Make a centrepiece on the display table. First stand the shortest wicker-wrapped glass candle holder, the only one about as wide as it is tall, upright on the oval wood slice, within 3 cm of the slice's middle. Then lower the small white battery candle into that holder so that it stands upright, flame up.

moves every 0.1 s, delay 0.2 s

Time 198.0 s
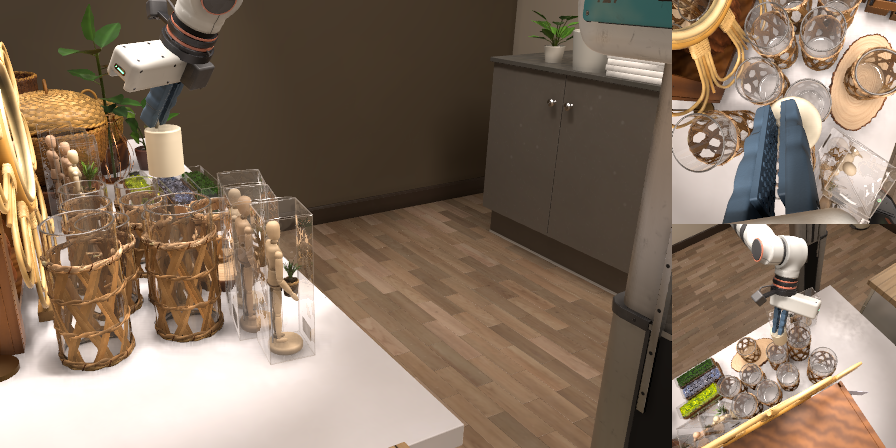C521 R437551479452582531554500584008e521496491

R512521545501514500500
R515522543501514500500
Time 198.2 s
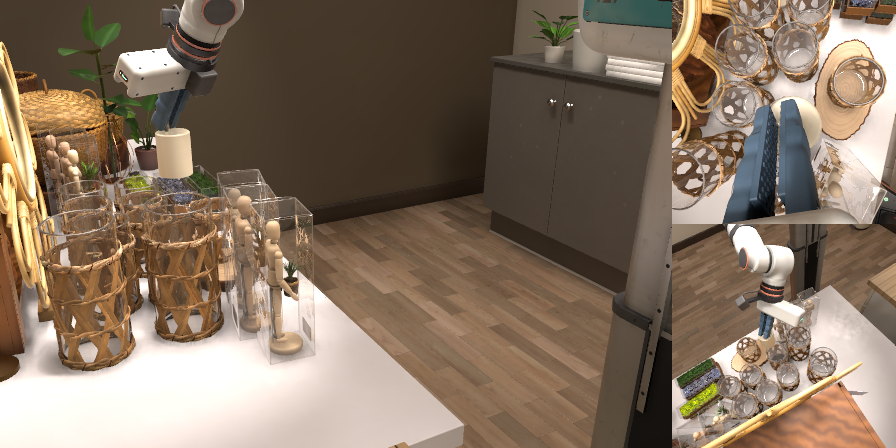C521 R438555489456583535563500578008e522492492

R518523539500514500500
R519524534500513500500
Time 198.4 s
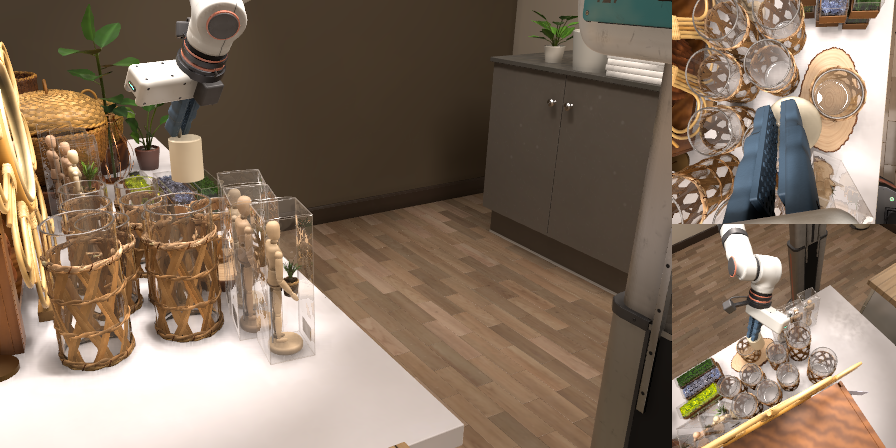C521 R440560500460582540571500570008e522491493

R514523522501508500500
R509520510
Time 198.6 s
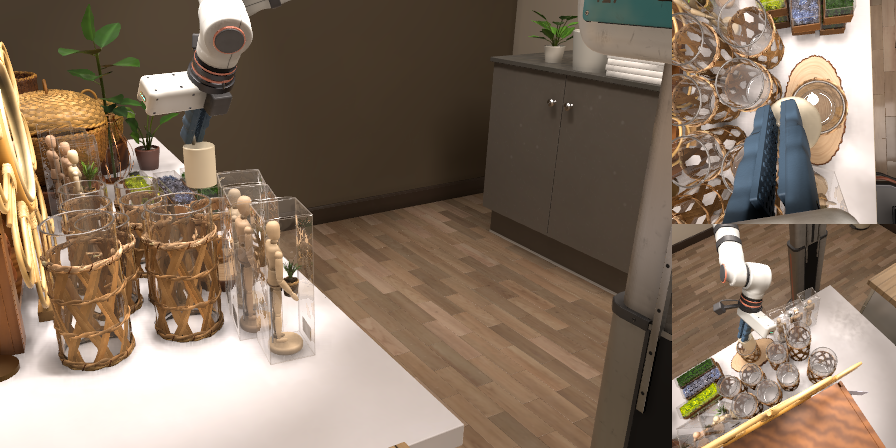C521 R444565509465583544578500562008e523491493

R505511501500500500500
R502503498
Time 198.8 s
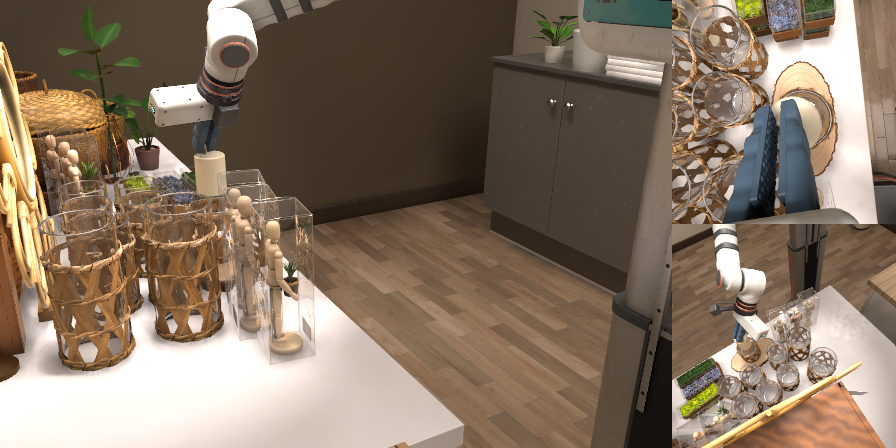C521 R446571513467582546581500558008e524495493

hold
hold
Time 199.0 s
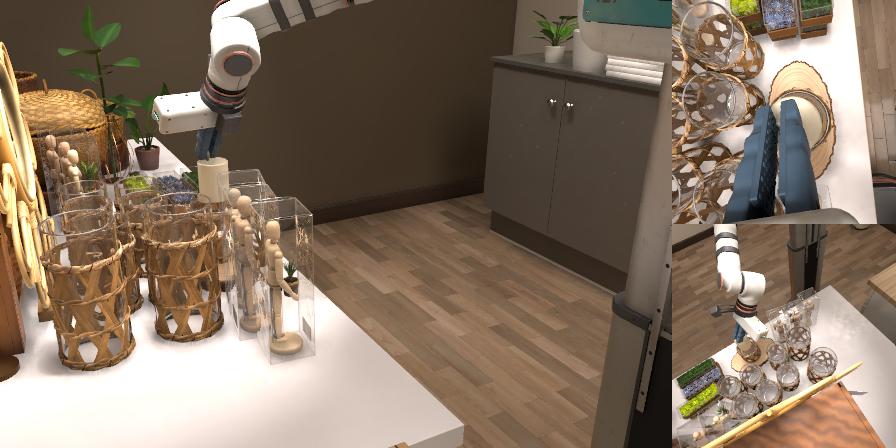C521 R447573513467582546581500558008e525498493

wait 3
R502499498
hold
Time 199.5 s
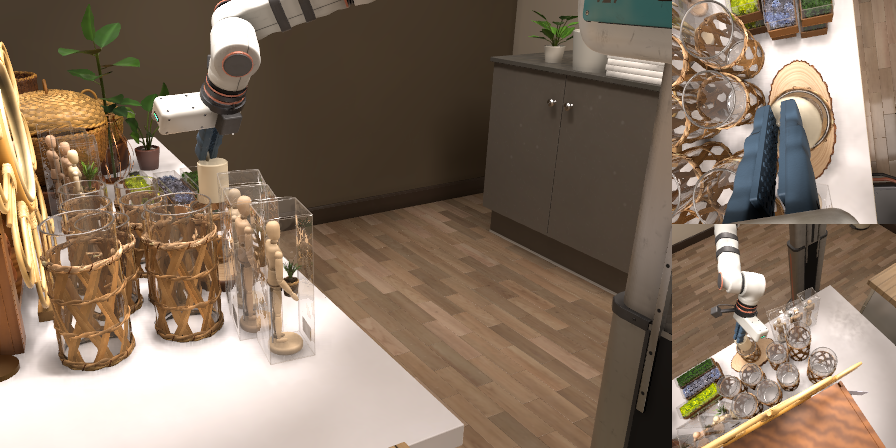C521 R447573513467582546581500558008e525498493

hold
hold
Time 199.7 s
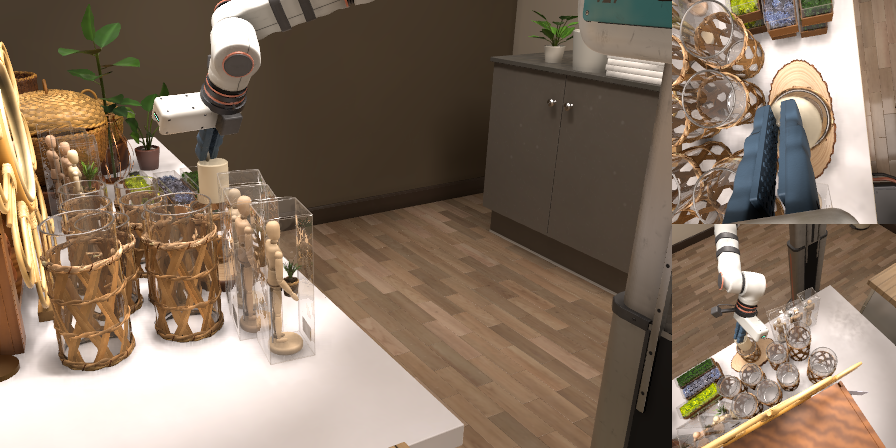C521 R447573513467582546581500558008e525498493

R499507497500499500500
R498517496500497500500
R500525496501497500500
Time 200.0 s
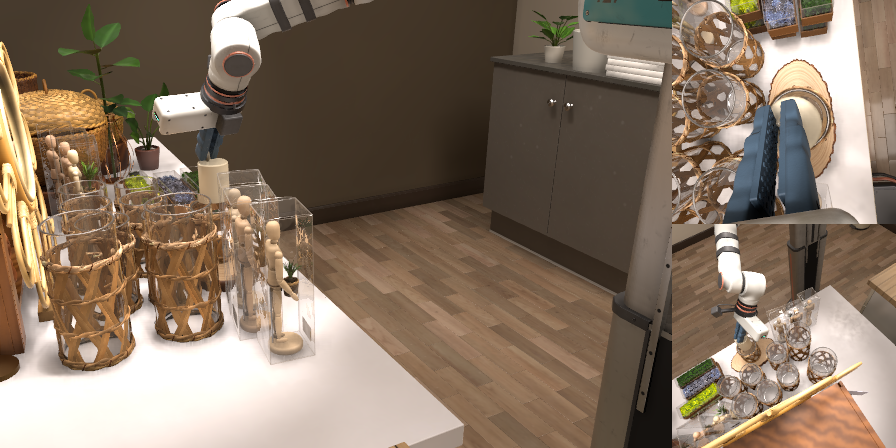C521 R447573513467582546581500558008e525498493

R502530498501497501500
R502531499500498501500
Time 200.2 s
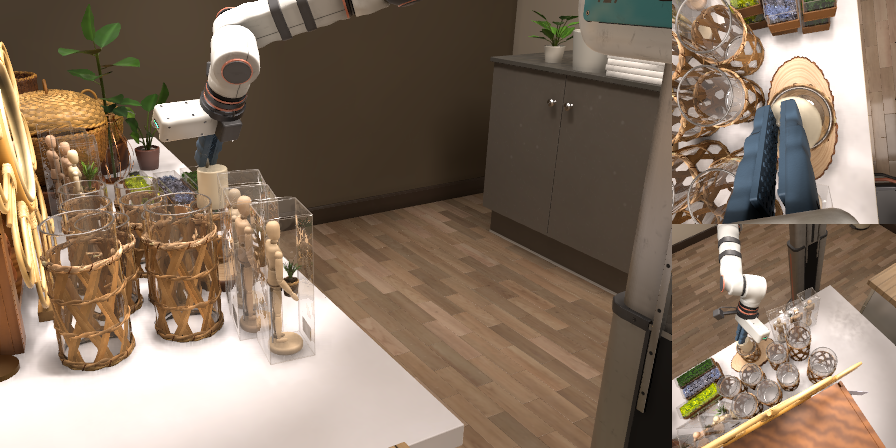C521 R446577512466583545580500560008e525503492

R502528499500500500500
R502523498500501500500
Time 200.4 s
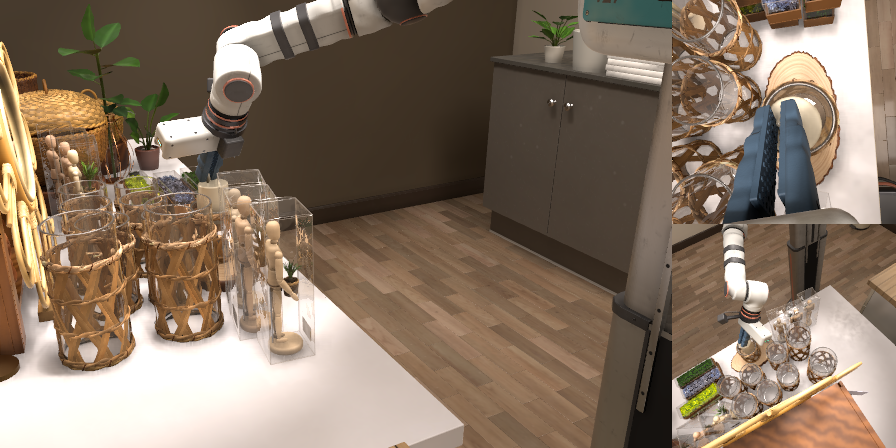C521 R447584512465582545579500562008e526509490

R502517498
R502511499
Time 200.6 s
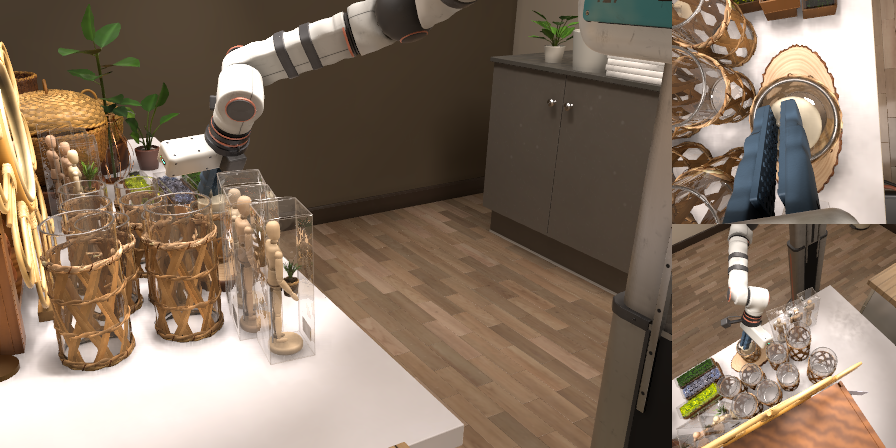C521 R447590512465582545579499562008e526515486

R501507499
R501503499
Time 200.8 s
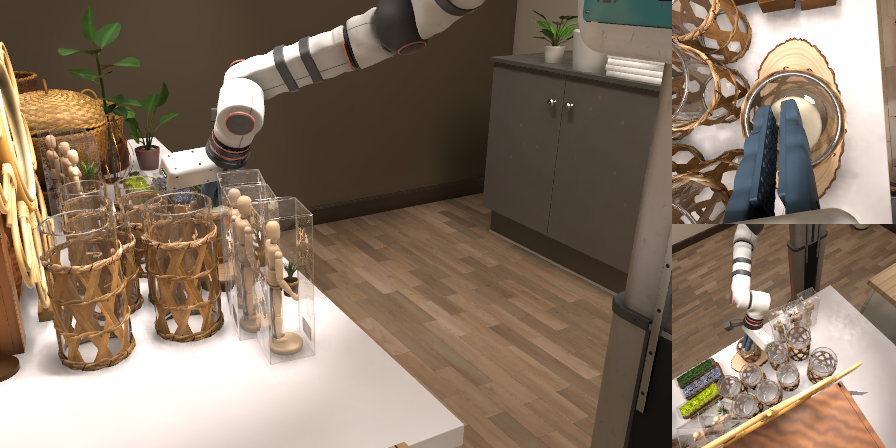C521 R447595512466582545579500561008e525518484

hold
hold
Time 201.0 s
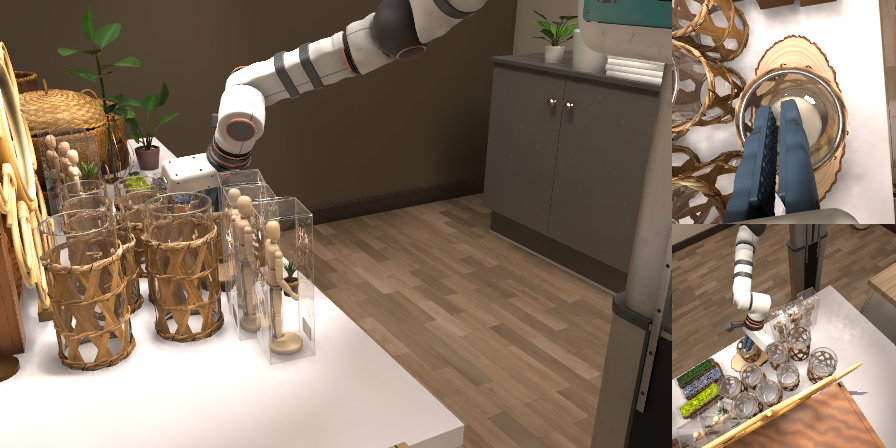C521 R447596512465582545579500561008e525519483

hold
R501500499500500500510
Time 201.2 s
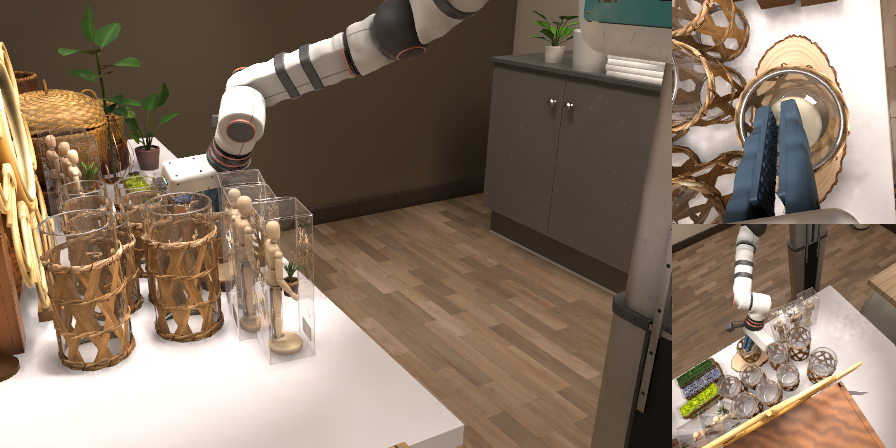C521 R447596512465582545579500561008e525519483

R501500499500500500507
hold
R501500499
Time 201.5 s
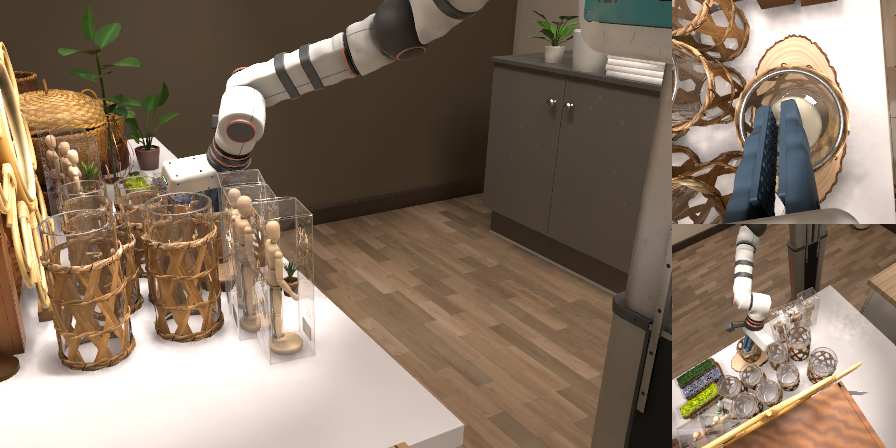C521 R447596512465582545579500561008e525519483

R502499499
R503499500
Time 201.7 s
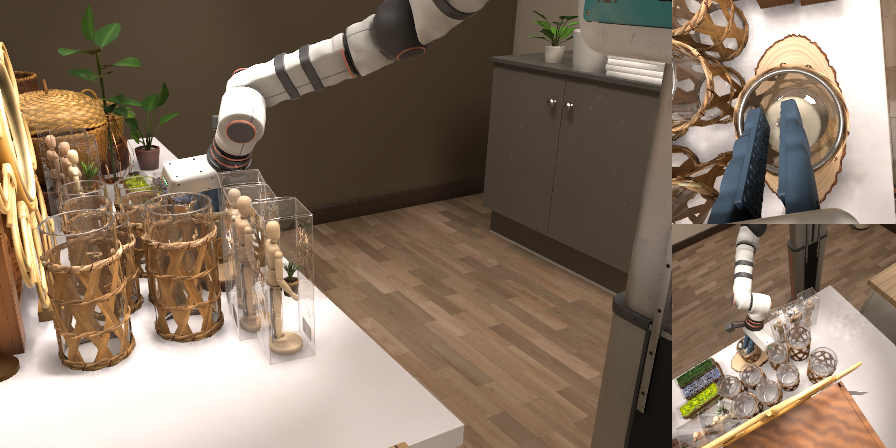C521 R447597512465582545579500561015e525519483

R503495501
R502488500
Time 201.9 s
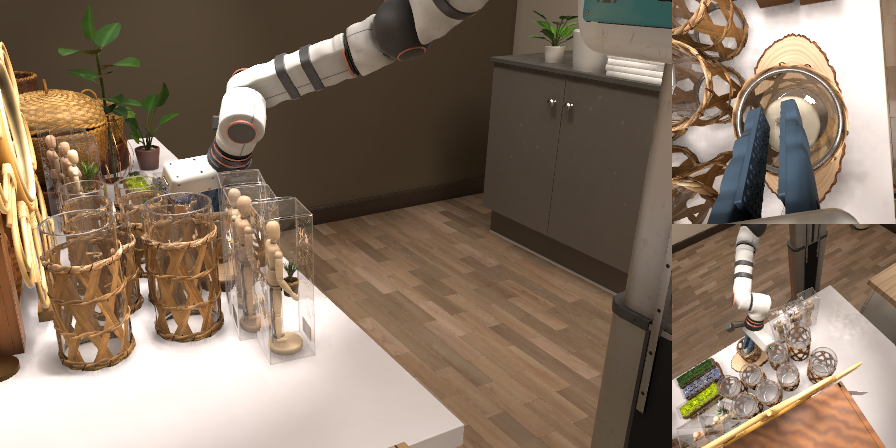C521 R447597512465582545579500561015e525519483

R501480501501500501500
R501473502503501503500
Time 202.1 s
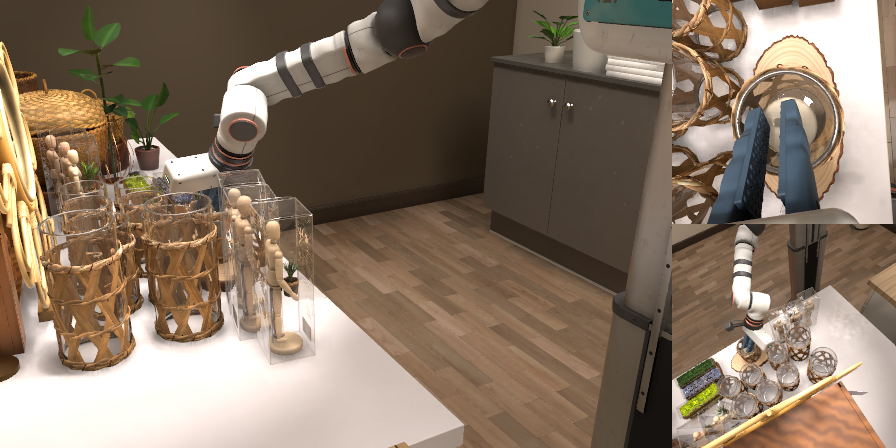C521 R448596512465582545579500561015e525518484

R503468500505502503520
R508467495505504503500
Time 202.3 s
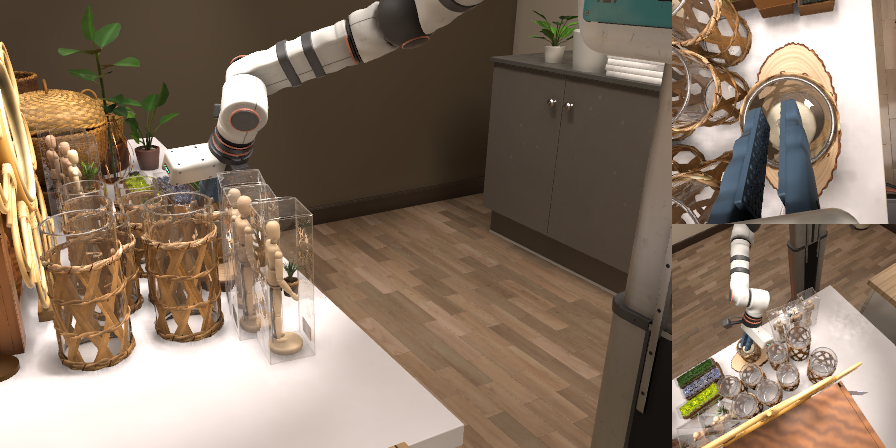C521 R448591513464581546579500561015e526515486

R511471491503505502540
R511478489501504500525
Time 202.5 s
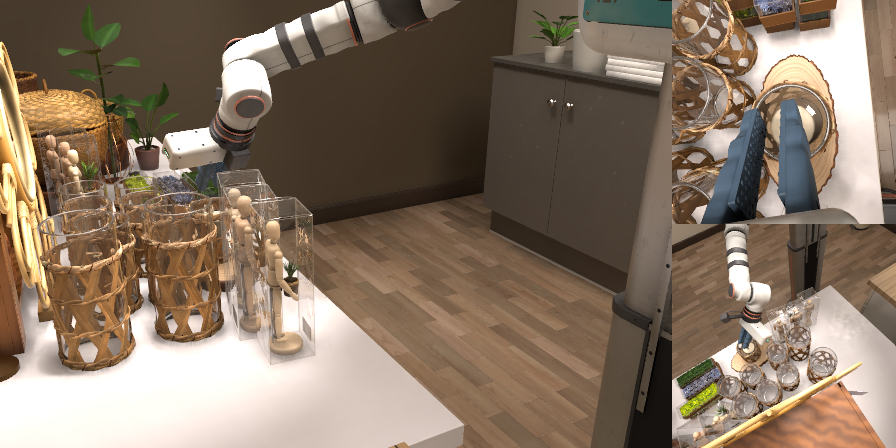C521 R449583513463578550580500560027e527510490

R508486491501503499500
hold
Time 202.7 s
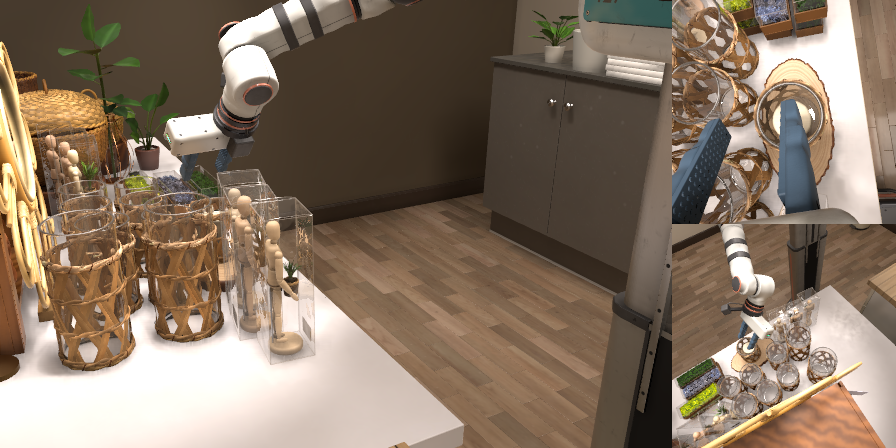C521 R451578511463577552582500557058e527501493

R502498499
hold
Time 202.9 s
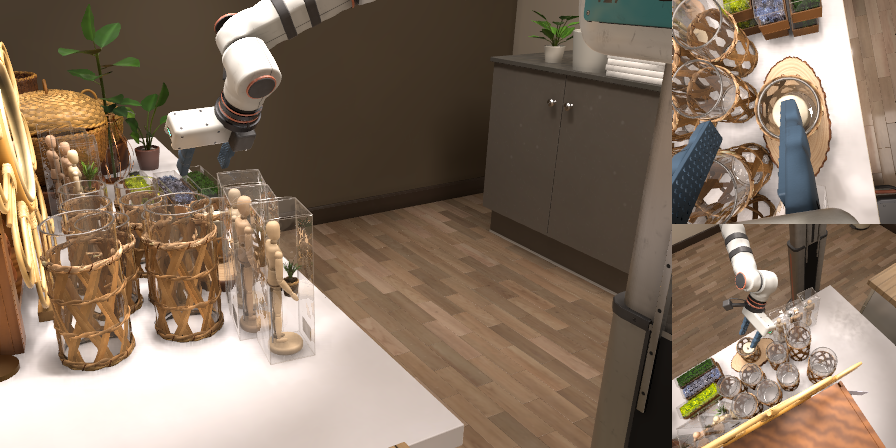C521 R452575509464577553583500556059e525496494

hold
hold
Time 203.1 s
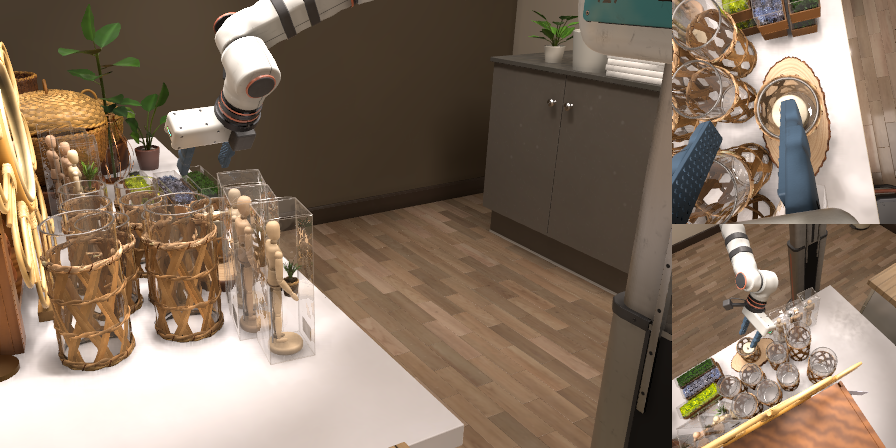C521 R452575509465577553583499556059e525496494

hold
hold
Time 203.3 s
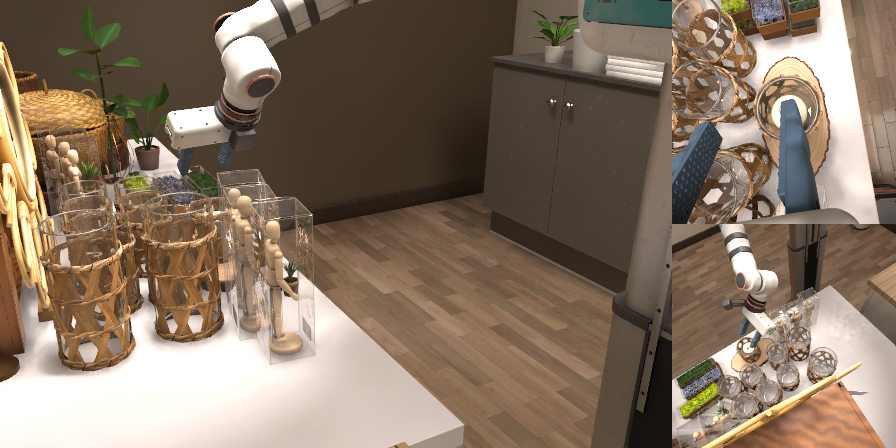C521 R452575509465577553583499555059e525496494

hold
hold
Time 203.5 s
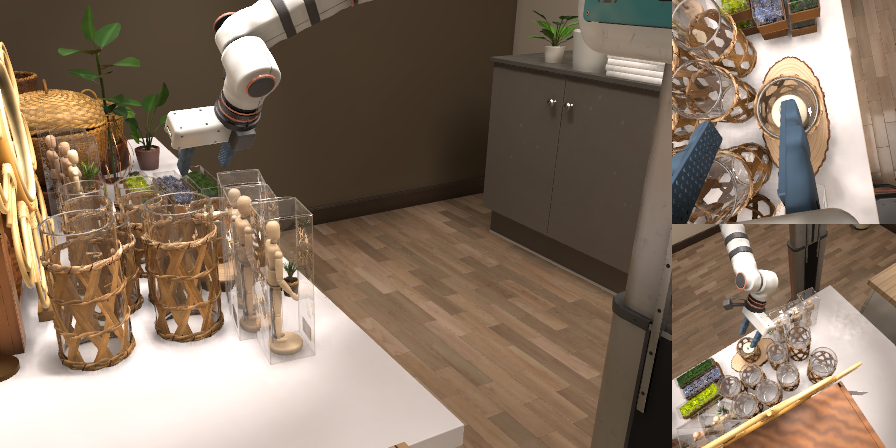C521 R452575509465577554583499555059e525496494

hold
hold
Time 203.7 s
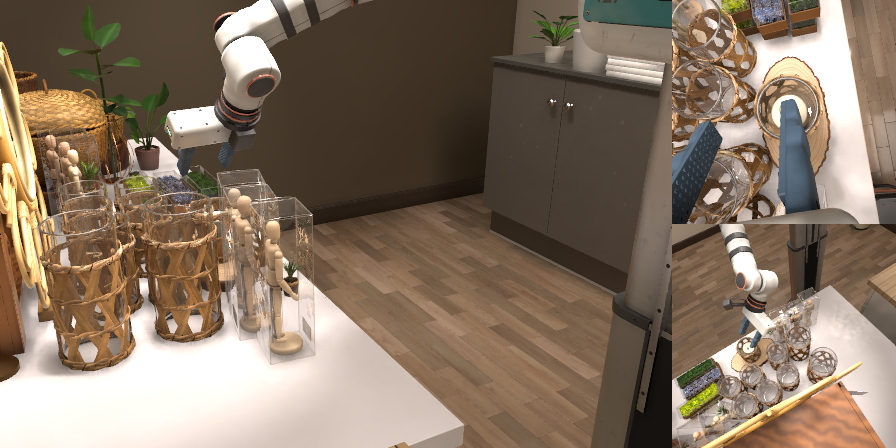C521 R452575509465577553583499555059e525496494

hold
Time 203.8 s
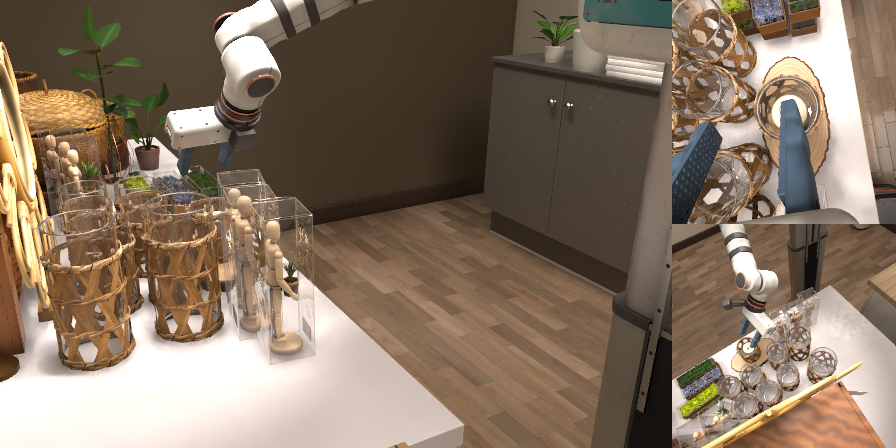C521 R452575509465577553583499555059e525496494

hold
hold
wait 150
done
